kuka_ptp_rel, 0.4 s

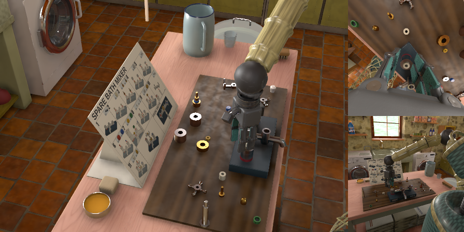R joints 139 15 48 105 -44 -62 37, 663 36 998, 0 0 -100, 38 -92 0, 38. Torso joints 516. Base. Camera 796 1008 1925, 6 -75 -65, -100 -7 0

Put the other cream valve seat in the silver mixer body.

PTP_REL {A1 -6.94, A2 -3.09, A3 1.73, A4 -5.90, A5 -3.93, A6 0.03, A7 -11.24}
GRIP(37.9)
